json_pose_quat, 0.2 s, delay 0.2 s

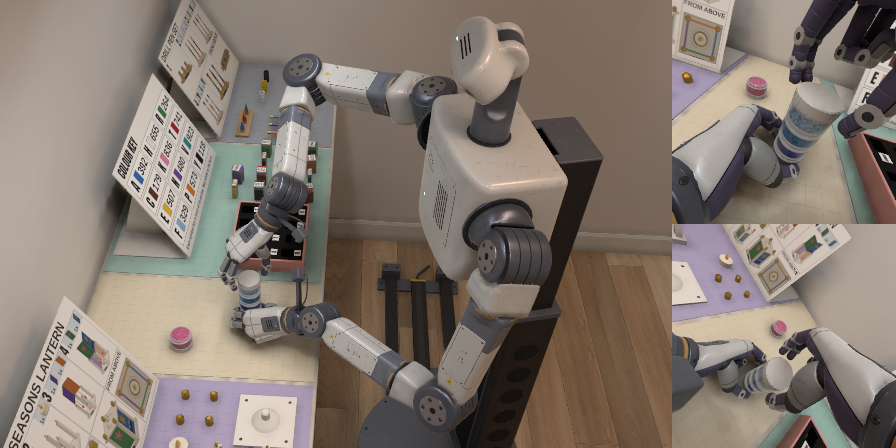R 490 -128 930, 0 -1 -100, 95 31 -1, 62, tips 15 8 124, 24 85 125, 6 85 125, -10 41 64, -22 39 59. L 489 -123 824, 15 -78 -60, -98 -19 0, 43, tips 14 -17 124, 23 -75 125, 6 -75 125, -10 -43 56, -22 -42 51. Base. Camera 574 1041 2192, -17 -71 -69, -98 20 3
{"right": {"position": [0.490, -0.128, 0.930], "rotation": [0.001, 0.589, 0.808, -0.004], "gripper": 0.062, "thumb": [0.015, 0.008, 0.124], "index": [0.024, 0.085, 0.125], "middle": [0.006, 0.085, 0.125], "ring": [-0.010, 0.041, 0.064], "little": [-0.022, 0.039, 0.059]}, "left": {"position": [0.489, -0.123, 0.824], "rotation": [0.283, 0.691, -0.569, 0.344], "gripper": 0.043, "thumb": [0.014, -0.017, 0.124], "index": [0.023, -0.075, 0.125], "middle": [0.006, -0.075, 0.125], "ring": [-0.010, -0.043, 0.056], "little": [-0.022, -0.042, 0.051]}, "base": [0.000, 0.000, 0.000]}

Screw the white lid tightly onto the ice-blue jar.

{"right": {"position": [0.490, -0.128, 0.932], "rotation": [0.000, 0.542, 0.840, 0.000], "thumb": [0.015, 0.009, 0.124], "index": [0.024, 0.086, 0.125], "ring": [-0.010, 0.040, 0.065], "little": [-0.021, 0.039, 0.059]}, "left": {"position": [0.489, -0.122, 0.824], "rotation": [0.284, 0.692, -0.568, 0.344], "gripper": 0.028, "thumb": [0.018, -0.051, 0.114], "index": [0.021, -0.056, 0.120], "middle": [0.006, -0.058, 0.120]}}
